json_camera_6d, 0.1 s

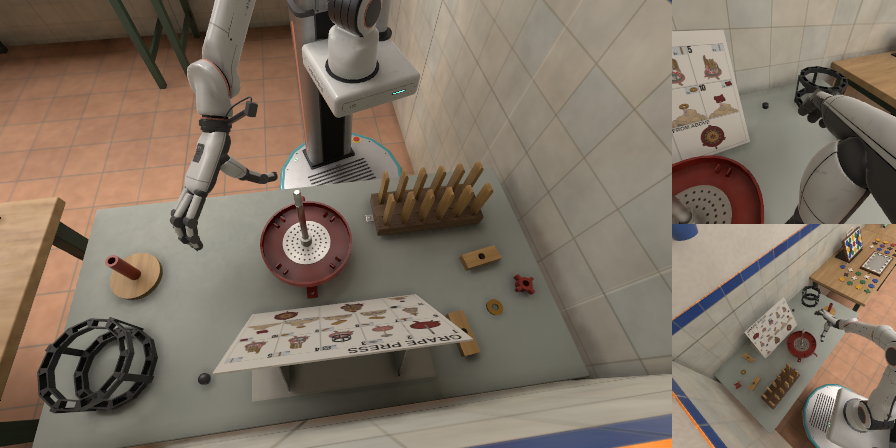R -221 -21 740, 37 68 63, -62 69 -38, 136, tips 21 -52 149, 29 184 148, 6 185 148, -18 186 143, -45 180 115. Base. Camera 806, 0 -48 -88
{"arm": {"position": [-0.221, -0.021, 0.740], "rotation": [0.689, 0.248, -0.681, -0.621, 0.686, -0.378], "gripper": 0.136, "thumb": [0.021, -0.052, 0.149], "index": [0.029, 0.184, 0.148], "middle": [0.006, 0.185, 0.148], "ring": [-0.018, 0.186, 0.143], "little": [-0.045, 0.180, 0.115]}, "base": [0.000, 0.000, 0.000]}

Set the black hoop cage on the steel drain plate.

{"arm": {"position": [-0.221, -0.021, 0.740], "rotation": [0.688, 0.247, -0.682, -0.621, 0.688, -0.377], "gripper": 0.136, "thumb": [0.022, -0.052, 0.150], "index": [0.030, 0.184, 0.148], "middle": [0.006, 0.185, 0.148], "ring": [-0.018, 0.186, 0.143], "little": [-0.045, 0.180, 0.115]}, "base": [-0.016, -0.054, 0.000]}
